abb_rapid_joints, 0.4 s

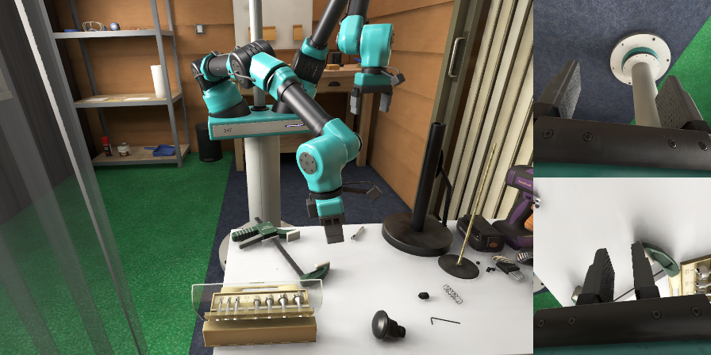R joints -17 85 45 -17 46 -50, 824 45 84, 14 17 -98, 97 -24 10, 23. L joints -5 27 125 -36 36 35, 517 263 300, 0 0 -100, 0 -100 0, 84. Camera 1363 -190 496, -90 14 -42, 16 99 -3
T_ROB_R: MoveAbsJ [-17.1,84.8,45.4,-16.8,46.2,-49.8], vmax, fine, tool0;
T_ROB_R: g_MoveTo 22.6;
T_ROB_L: MoveAbsJ [-4.7,26.7,125.1,-35.7,35.5,35.4], vmax, fine, tool0;
T_ROB_L: g_MoveTo 84.2;

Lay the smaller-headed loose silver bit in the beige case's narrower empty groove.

T_ROB_R: MoveAbsJ [-20.0,89.5,34.9,-2.8,62.4,-92.7], vmax, fine, tool0;
